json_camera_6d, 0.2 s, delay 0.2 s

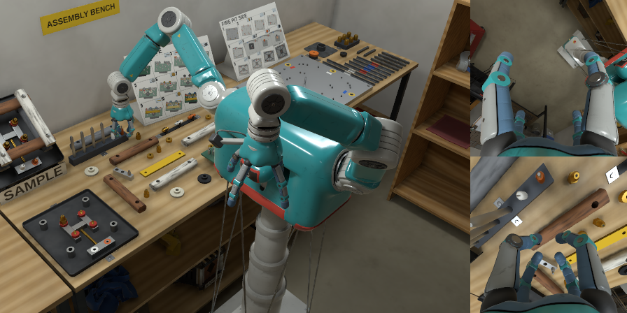R -425 -93 1910, -6 78 62, 81 40 -42, 33, tips 0 -23 123, 23 0 123, 0 23 123, -23 0 123. L 44 57 1009, -7 79 61, -72 -46 52, 126, tips 0 73 123, 73 0 123, 0 -73 123, -73 0 123. Base. Camera 1240, 6 -79 -62
{"right": {"position": [-0.425, -0.093, 1.910], "rotation": [0.580, -0.481, 0.658, 0.812, 0.401, -0.423], "gripper": 0.033, "thumb": [0.000, -0.023, 0.123], "index": [0.023, 0.000, 0.123], "middle": [0.000, 0.023, 0.123], "ring": [-0.023, 0.000, 0.123]}, "left": {"position": [0.044, 0.057, 1.009], "rotation": [-0.691, 0.408, -0.597, -0.720, -0.464, 0.516], "gripper": 0.126, "thumb": [0.000, 0.073, 0.123], "index": [0.073, 0.000, 0.123], "middle": [0.000, -0.073, 0.123], "ring": [-0.073, 0.000, 0.123]}, "base": [0.000, 0.000, 0.000]}

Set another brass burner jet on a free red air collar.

{"right": {"position": [-0.396, -0.149, 1.984], "rotation": [0.500, -0.516, 0.696, 0.864, 0.353, -0.360], "gripper": 0.033, "thumb": [0.000, -0.023, 0.123], "index": [0.024, 0.000, 0.123], "middle": [0.000, 0.023, 0.123], "ring": [-0.024, 0.000, 0.123]}, "left": {"position": [0.044, 0.057, 1.010], "rotation": [-0.690, 0.409, -0.597, -0.720, -0.464, 0.515], "gripper": 0.126, "thumb": [0.000, 0.073, 0.123], "index": [0.073, 0.000, 0.123], "middle": [0.000, -0.073, 0.123], "ring": [-0.073, 0.000, 0.123]}, "base": [0.000, 0.000, 0.000]}
